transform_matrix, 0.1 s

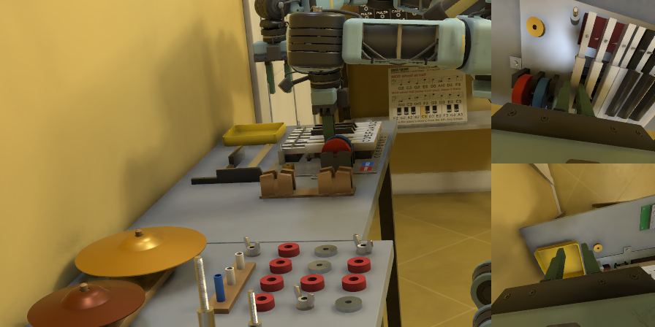R 606 -260 105, 1 0 -100, -100 0 -1, 32. L 438 52 39, 1 0 -100, 1 -100 0, 13. Base. Camera 146 1732 468, 27 -93 -26, -96 -25 -11
right matrix: 0.004 -1.000 0.005 0.606 -1.000 -0.004 0.003 -0.260 -0.003 -0.005 -1.000 0.105; gripper: 0.032
left matrix: 1.000 0.005 0.008 0.438 0.005 -1.000 0.004 0.052 0.008 -0.004 -1.000 0.039; gripper: 0.013
base: 0.000 0.000 0.000

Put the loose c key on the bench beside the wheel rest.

right matrix: 0.002 -1.000 0.007 0.606 -1.000 -0.002 0.003 -0.260 -0.003 -0.007 -1.000 0.105
left matrix: 1.000 0.006 0.008 0.438 0.006 -1.000 0.004 0.052 0.008 -0.004 -1.000 0.054; gripper: 0.000
